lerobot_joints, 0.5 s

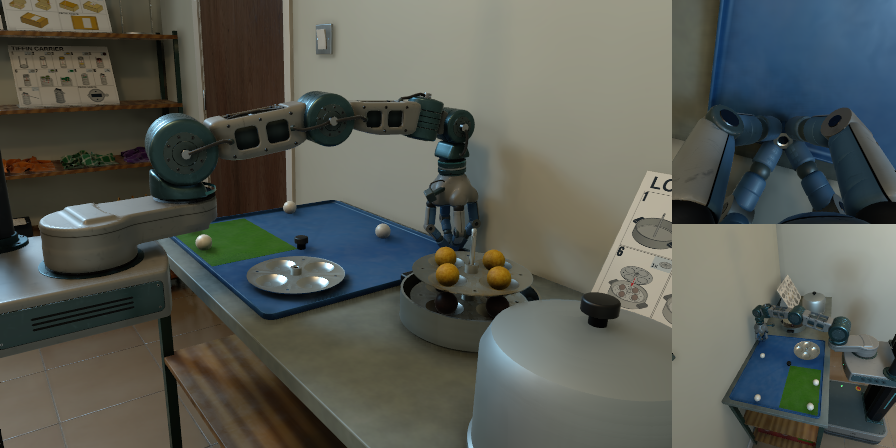R joints -7 19 73 29 -1 73 -73, 784 -91 850, 8 -1 -100, 46 89 3, 12, tips 0 -16 156, 15 0 157, 0 15 157, -16 0 157. Torso joints 580. Base. Camera -79 -905 1243, 54 79 -29, 83 -56 1
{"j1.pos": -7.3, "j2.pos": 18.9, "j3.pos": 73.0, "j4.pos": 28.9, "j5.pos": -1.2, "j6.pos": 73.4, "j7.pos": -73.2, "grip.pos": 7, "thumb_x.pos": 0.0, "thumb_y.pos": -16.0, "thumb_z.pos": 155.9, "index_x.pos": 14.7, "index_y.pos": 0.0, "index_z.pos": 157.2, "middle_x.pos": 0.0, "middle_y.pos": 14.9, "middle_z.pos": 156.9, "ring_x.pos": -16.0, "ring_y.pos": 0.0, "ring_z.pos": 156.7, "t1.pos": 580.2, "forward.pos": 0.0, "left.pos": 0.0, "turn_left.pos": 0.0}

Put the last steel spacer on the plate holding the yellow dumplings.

{"j1.pos": -10.9, "j2.pos": 25.6, "j3.pos": 67.3, "j4.pos": 34.8, "j5.pos": -1.8, "j6.pos": 73.2, "j7.pos": -74.6, "grip.pos": 0, "thumb_x.pos": 0.0, "thumb_y.pos": -7.1, "thumb_z.pos": 151.4, "index_x.pos": -3.1, "index_y.pos": 0.0, "index_z.pos": 147.8, "middle_x.pos": 0.0, "middle_y.pos": -0.7, "middle_z.pos": 148.2, "ring_x.pos": -0.5, "ring_y.pos": 0.0, "ring_z.pos": 148.1, "t1.pos": 580.3, "forward.pos": 0.0, "left.pos": 0.0, "turn_left.pos": 0.0}
